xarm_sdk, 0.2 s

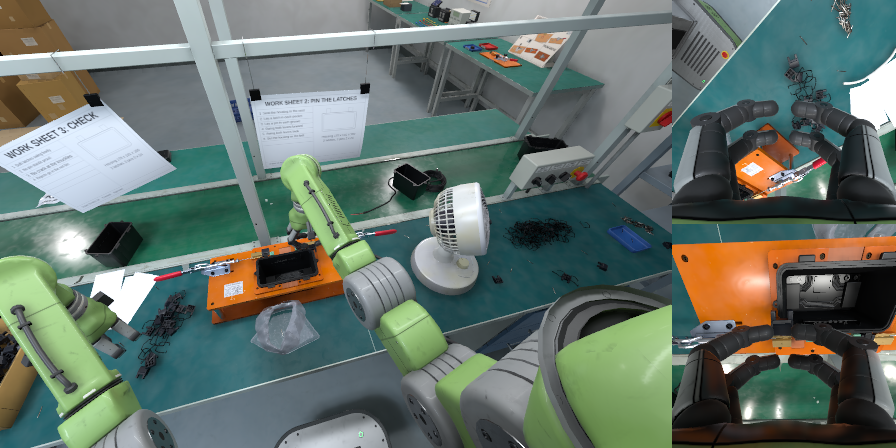R 586 -62 919, -1 0 -100, 1 100 0, 16, tips 18 -17 131, 18 15 132, -18 12 130, -18 -12 130. L 413 389 935, 1 -1 -100, 67 75 0, 12, tips 18 14 130, 18 -13 130, -18 -14 130, -18 14 130. Base. Head -14 49. Camera 109 -18 1539, 64 -16 -75, -25 -97 0
right.set_servo_cartesian([585.9, -62.0, 918.6, -179.9, -0.4, 179.7])
right.set_gripper_position(110)
right.move_thumb(18.4, -17.4, 131.3)
right.move_index(18.4, 15.0, 131.5)
right.move_middle(-18.4, 11.7, 129.8)
right.move_ring(-18.4, -12.3, 129.9)
left.set_servo_cartesian([413.0, 389.0, 935.4, -179.8, 0.8, 138.2])
left.set_gripper_position(79)
left.move_thumb(18.4, 14.2, 130.2)
left.move_index(18.4, -13.5, 130.2)
left.move_middle(-18.4, -14.1, 130.3)
left.move_ring(-18.4, 14.1, 130.1)
base.move(0.0, 0.0, 0.0)
head.move(-14.3, 48.7)

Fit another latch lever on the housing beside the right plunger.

right.set_servo_cartesian([604.3, -51.0, 913.4, -180.0, 0.0, 179.7])
right.set_gripper_position(8)
right.move_thumb(18.4, -15.3, 130.2)
right.move_index(18.4, 11.5, 129.7)
right.move_ring(-18.4, -12.1, 130.1)
left.set_servo_cartesian([385.9, 434.4, 920.8, -179.9, 0.0, 132.3])
left.set_gripper_position(78)
left.move_thumb(18.4, 13.8, 129.9)
left.move_index(18.4, -13.7, 130.1)
left.move_middle(-18.4, -14.3, 130.1)
left.move_ring(-18.4, 14.3, 130.2)
base.move(0.1, 0.0, 0.0)
